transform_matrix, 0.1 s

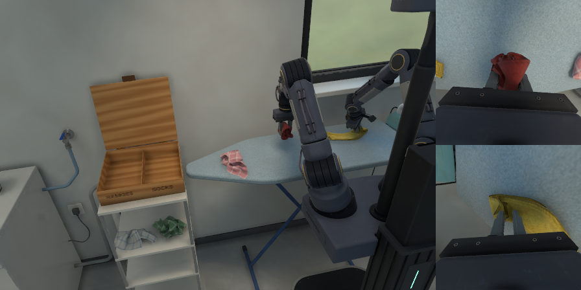R 541 -247 918, 30 -43 -85, -50 69 -52, 16. L 499 164 992, 0 0 -100, -1 100 0, 31. Base. Camera -713 662 1745, 84 -12 -53, -18 -98 -7
right matrix: -0.815 -0.497 0.298 0.541 -0.580 0.693 -0.429 -0.247 0.006 -0.523 -0.853 0.918; gripper: 0.016
left matrix: -1.000 -0.010 0.000 0.499 -0.010 1.000 -0.001 0.164 0.000 -0.001 -1.000 0.992; gripper: 0.031
base: 0.000 0.000 0.000

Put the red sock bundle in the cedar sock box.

right matrix: -0.817 -0.514 0.261 0.538 -0.577 0.722 -0.382 -0.243 0.008 -0.463 -0.886 0.932
left matrix: -1.000 -0.010 0.001 0.499 -0.010 1.000 0.000 0.164 -0.001 0.000 -1.000 0.992; gripper: 0.030
